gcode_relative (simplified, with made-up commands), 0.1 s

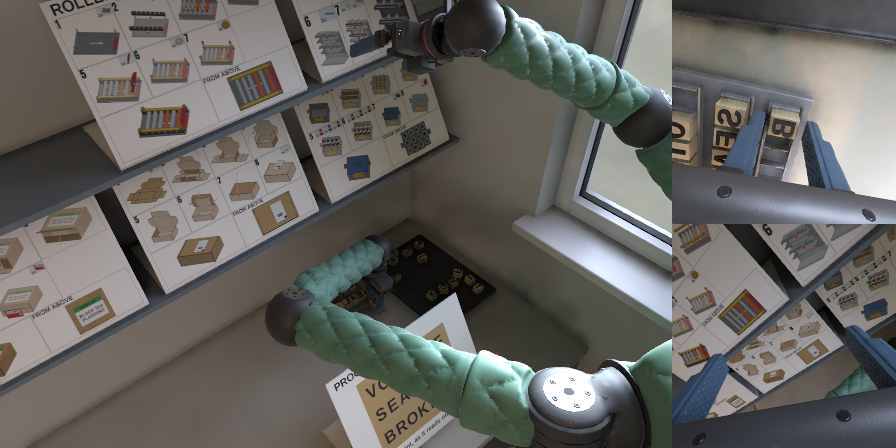R 589 440 945, 69 52 -51, 29 -84 -46, 110. L 807 419 44, 0 0 -100, -91 -41 0, 36. Base. Camera -372 644 1442, 74 -8 -67, -15 -99 -5

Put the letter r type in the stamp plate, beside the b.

T2 G91 G1 X-2.5 Y-5.6 Z9.6 A0.0 B0.0 C-2.6 S36.0
